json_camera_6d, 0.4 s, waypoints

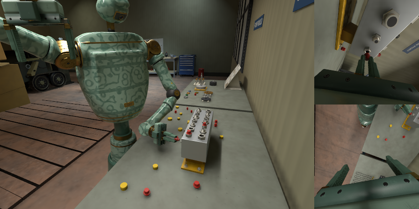R -285 -127 416, 4 94 34, 98 -11 19, 110. L 83 168 784, 70 12 -70, 6 -99 -10, 11. Base. Camera 1395, -4 -94 -34
{"right": {"position": [-0.285, -0.127, 0.416], "rotation": [-0.212, -0.326, 0.921, 0.976, -0.111, 0.186], "gripper": 0.110}, "left": {"position": [0.083, 0.168, 0.784], "rotation": [0.711, -0.028, 0.703, 0.065, -0.992, -0.104], "gripper": 0.011}, "base": [0.000, 0.000, 0.000]}

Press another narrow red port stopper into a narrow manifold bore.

{"right": {"position": [-0.285, -0.127, 0.416], "rotation": [-0.212, -0.326, 0.921, 0.976, -0.110, 0.186], "gripper": 0.110}, "left": {"position": [0.110, 0.170, 0.772], "rotation": [0.711, -0.028, 0.703, 0.067, -0.992, -0.107], "gripper": 0.000}, "base": [0.000, 0.000, 0.000]}
